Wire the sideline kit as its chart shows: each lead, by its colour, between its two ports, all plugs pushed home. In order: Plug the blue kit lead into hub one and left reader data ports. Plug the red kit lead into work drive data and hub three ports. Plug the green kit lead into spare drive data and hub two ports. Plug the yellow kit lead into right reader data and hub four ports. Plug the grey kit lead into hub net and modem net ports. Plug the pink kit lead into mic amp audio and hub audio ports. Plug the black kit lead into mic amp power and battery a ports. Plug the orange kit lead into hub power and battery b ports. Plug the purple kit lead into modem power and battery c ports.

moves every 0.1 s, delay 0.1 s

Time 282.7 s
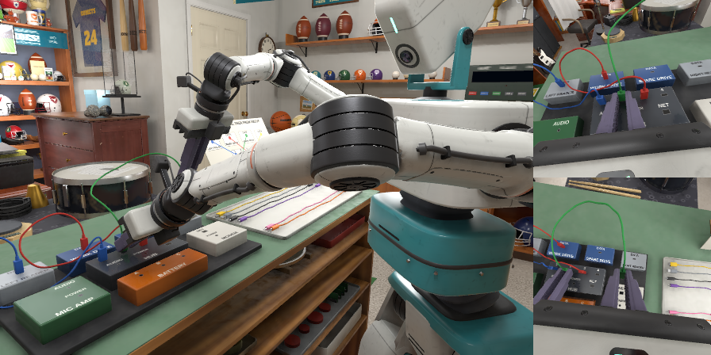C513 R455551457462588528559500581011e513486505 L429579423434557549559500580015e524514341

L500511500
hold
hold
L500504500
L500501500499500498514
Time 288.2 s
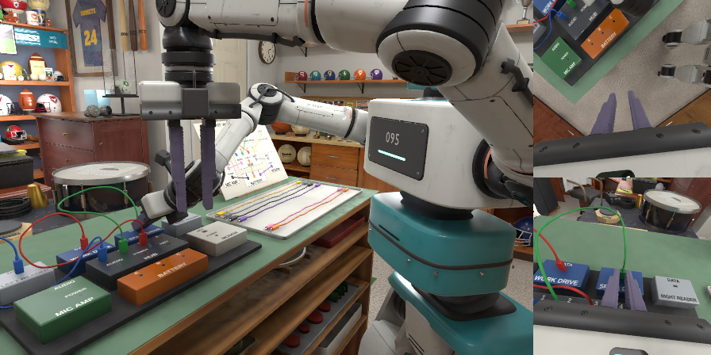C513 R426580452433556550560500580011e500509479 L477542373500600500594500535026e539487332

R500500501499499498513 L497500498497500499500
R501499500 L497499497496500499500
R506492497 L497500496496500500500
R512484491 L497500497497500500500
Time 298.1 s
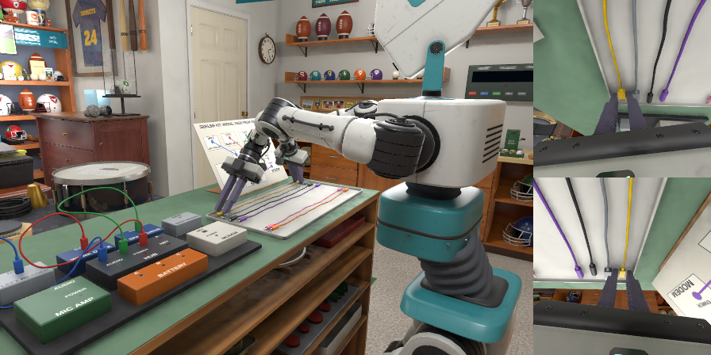C513 R538593615527581553420489559017e590520561 L468592513457580457583516447019e511518471

R500501500500500500482 L500500500500500500481
hold
hold
hold
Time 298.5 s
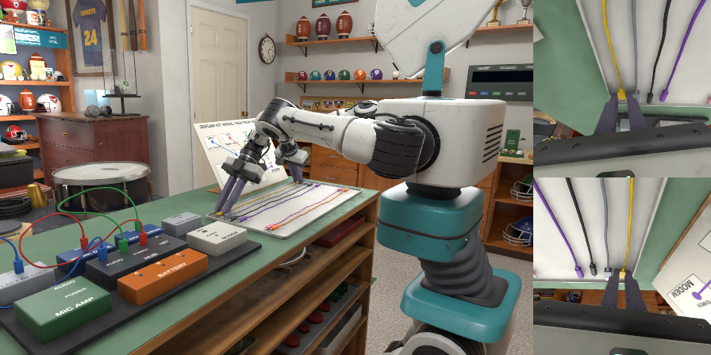C513 R538593615527581553420489559012e590520561 L468592513457580457583516447019e511517471

hold
hold
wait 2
R499491499499500502500 L500493501502500499500
R498480497497501503500 L501485502503500498500
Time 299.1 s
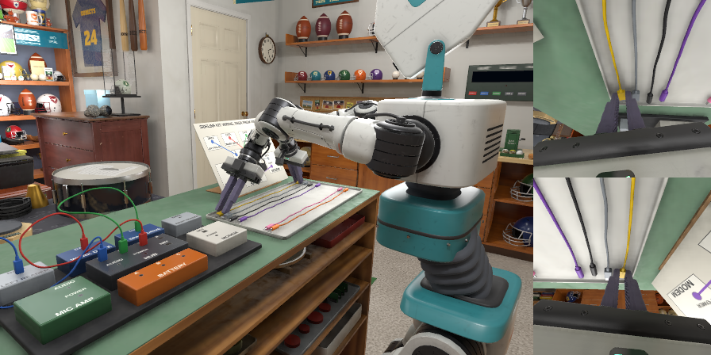C513 R537592614526581552420488559012e590519561 L468591513458580458583516447015e510516471

R497468493494504505500 L501478502505500497500
R495464487491507507500 L501474503506500495500
R496460479489512509500 L500471505509499493500
R498458472488515510500 L500470506511497492500
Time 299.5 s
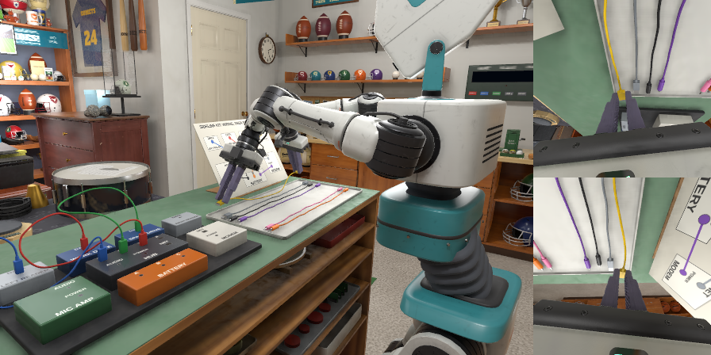C513 R536579610523588542426488566012e592513562 L468582514462585464584515448015e508510467

R497457469488517511500 L500468507513496491500
R496459470489518512500 L500467507514497490500e490479480
R495465472491519511500 L500467508514497490500
R494472475492521510500 L500468508515496491500
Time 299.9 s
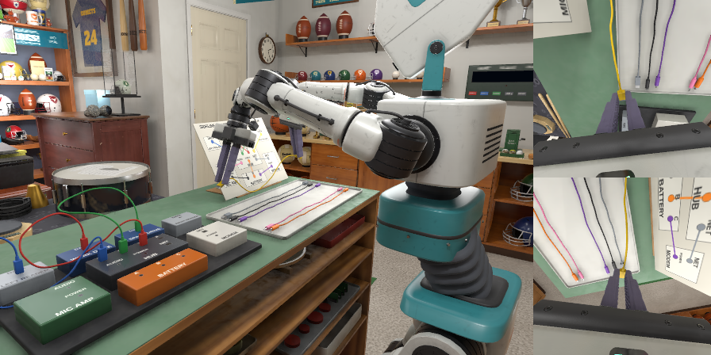C513 R534559596514597519451490587012e597502562 L468566518478596483589513456015e503500456

R492480478494523508500 L499471508514494491500
R490485479496523507500 L499474509514493492500
R487488481498523507500 L499477510513491493500
R486488483498524508500 L500480510513489494500
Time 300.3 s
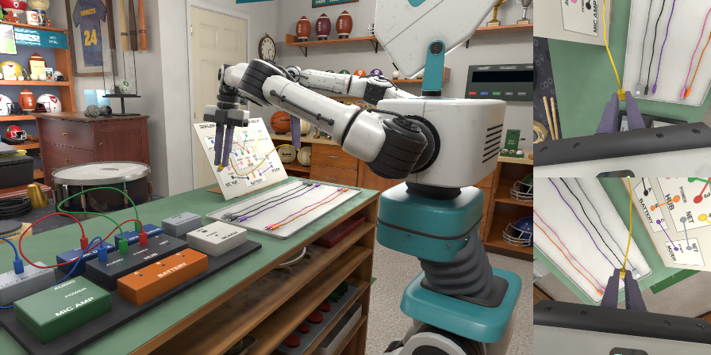C513 R530552586507599509485493599012e597499560 L468554522489599503594511469015e500496449

R484487484498524508500e500491495 L500483510513488494500
R483487485499524508500 L499484511512488495500
R485488484500524508500 L499483511512488495500
R487488483501523508500 L499484510513488496500
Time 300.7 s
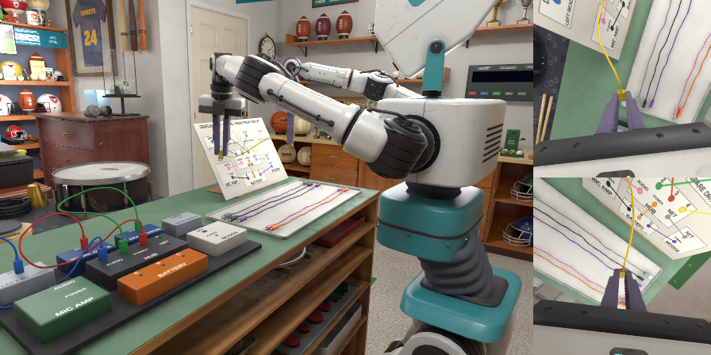C513 R524547580499600506517494598012e596496559 L468548526495598518599508486015e498495445

R490489483501521507500 L500486509512490497500
R493490485501517505500 L500488507510492498500
R497495492500510503500 L500493505506495499500
hold
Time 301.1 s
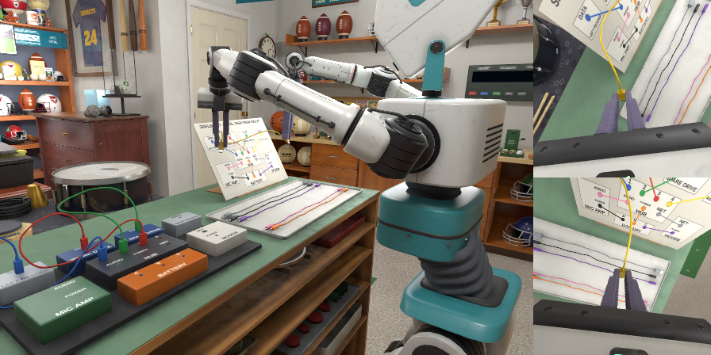C513 R521542573492599509545496589012e599492559 L468542529494594533600505502015e495493437

hold
hold
hold
hold
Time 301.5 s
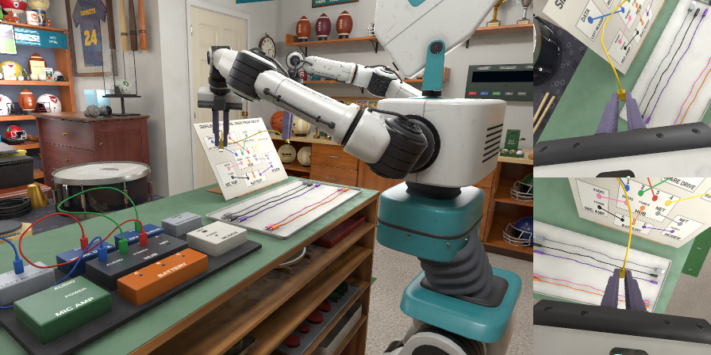C513 R521542573491599508546496589012e599492559 L468542529494594534600505502015e495493437

hold
B499500501
B499500507
B499500519
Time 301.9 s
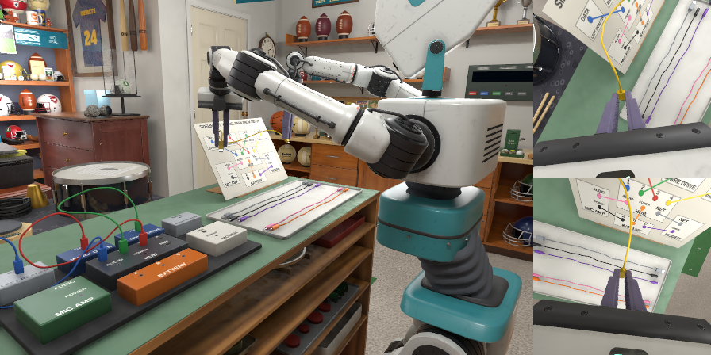C513 R521542573491599508545496589012e599492559 L468542529494594533600505502015e495493437

R499500499 L499500499 B499500533
L498500498 B498500546
R499500498501500500500 B497500556
R499499499 B497500564
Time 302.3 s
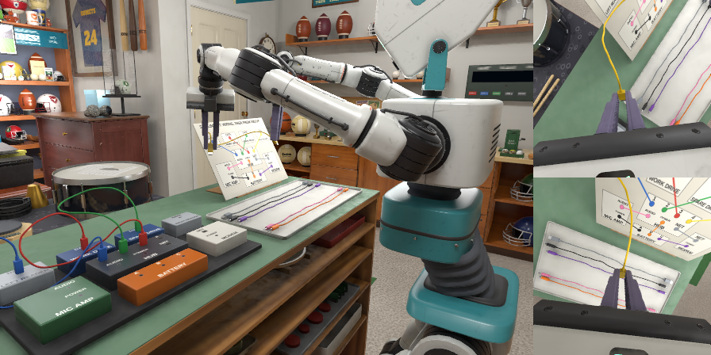C513 R508542562491599507535496594012e590493557 L460542512491594532599505513015e497493426

L500500499 B497500570
R499500500 L500500499 B497499574
B496499575
B496500573
